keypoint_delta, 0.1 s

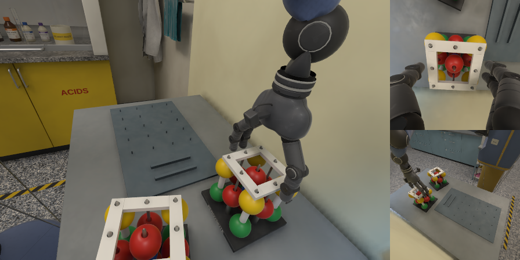R 171 290 286, 1 100 0, -42 0 91, 136, tips 0 -81 176, 15 77 178, -15 77 178. Base. Camera 471, 5 59 81, 100 -9 0

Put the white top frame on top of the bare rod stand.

R501474500504500492496500509t500496500i500506500m500506500 B500500500
